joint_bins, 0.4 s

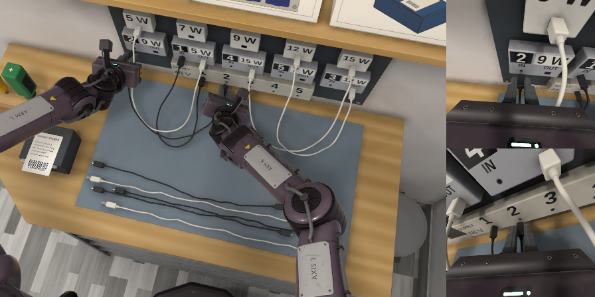R joints 70 -2 -122 43 -6 -28 -36, 730 48 93, 82 20 -54, 0 -94 -34, 13. L joints 83 48 -115 77 -9 -24 -69, 730 302 183, 82 0 -58, 0 -100 0, 13. Torso joints 838. Base. Camera 149 -68 1202, 35 7 -93, 21 -98 0

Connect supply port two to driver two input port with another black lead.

124 121 129 110 128 138 126 0 126 122 130 117 126 133 129 0 128 128 128 128
